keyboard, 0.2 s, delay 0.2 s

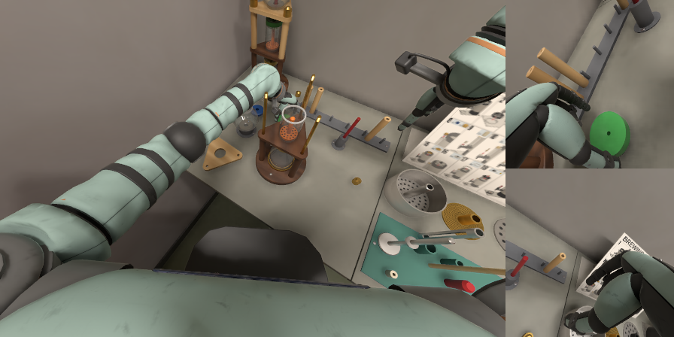R 333 279 248, 0 100 -1, 80 1 60, 30, tips 13 10 104, 13 68 105, 5 37 62. L 122 498 467, 0 100 0, -89 0 -45, 47, tips 12 1 105, 13 -80 105, 5 -37 62. Base. Head 4 55. Camera 1321, -1 90 43, 100 1 0

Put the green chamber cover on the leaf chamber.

R> x1 L> f8 w1 x1
